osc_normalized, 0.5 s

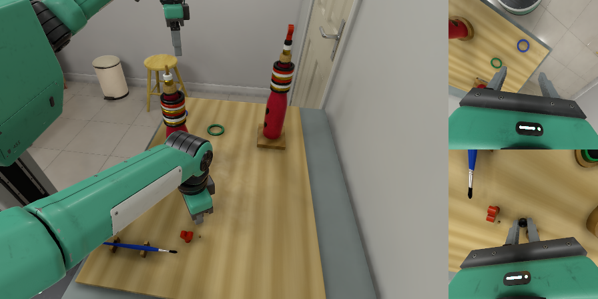R 571 -152 24, 1 0 -100, -49 87 0, 18. L 456 283 260, -1 0 -100, -31 95 0, 70. Base. Camera 659 -464 542, -5 73 -69, 100 8 1

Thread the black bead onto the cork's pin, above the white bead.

[0.024, 0.007, 0.188, 0.001, -0.001, -0.080, 1.00, 0.002, 0.000, -0.001, 0.000, 0.000, 0.000, -0.28, 0.000, 0.000, 0.000]
